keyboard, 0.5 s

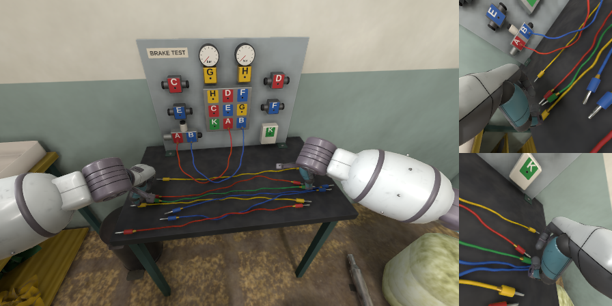R 306 524 496, 28 96 -2, 27 -6 96, 10, tips 24 37 134, 26 80 135, 8 55 93. L -307 522 430, -27 96 9, -11 6 -99, 10, tips 24 -36 133, 26 -80 135, 8 -54 93. Base. Head -3 38. Camera 557, 0 62 79, 100 0 0

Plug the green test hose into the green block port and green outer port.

R> a12 f4 w2 k1 j5 L> s1
